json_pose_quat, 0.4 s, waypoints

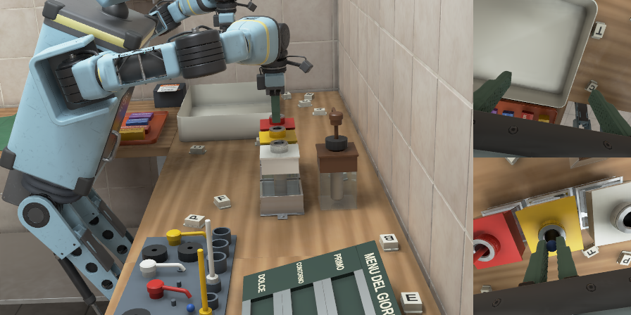R 517 -122 202, 0 0 -100, -1 -100 0, 13. L 383 404 291, 0 0 -100, -2 -100 0, 110. Base. Camera 481 -1792 684, -4 94 -33, 100 2 -6
{"right": {"position": [0.517, -0.122, 0.202], "rotation": [0.000, 1.000, -0.005, 0.002], "gripper": 0.013}, "left": {"position": [0.383, 0.404, 0.291], "rotation": [0.001, 1.000, -0.008, -0.002], "gripper": 0.110}, "base": [0.000, 0.000, 0.000]}

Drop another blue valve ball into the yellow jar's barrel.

{"right": {"position": [0.517, -0.123, 0.185], "gripper": 0.000}}
